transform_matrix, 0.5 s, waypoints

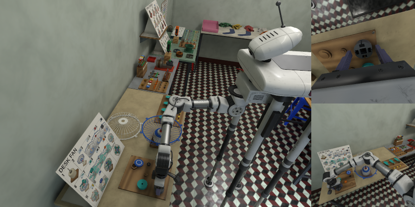R 671 381 37, 1 -1 -100, 20 98 -1, 70. Base. Camera 732 970 1044, -1 -79 -61, -100 -2 5
matrix: -0.981 0.196 0.011 0.671 0.196 0.981 -0.011 0.381 -0.012 -0.009 -1.000 0.037; gripper: 0.070
base: 0.000 0.000 0.000

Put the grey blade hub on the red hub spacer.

matrix: -0.981 0.196 0.011 0.672 0.195 0.981 -0.011 0.381 -0.012 -0.009 -1.000 0.027
base: 0.001 0.000 0.000
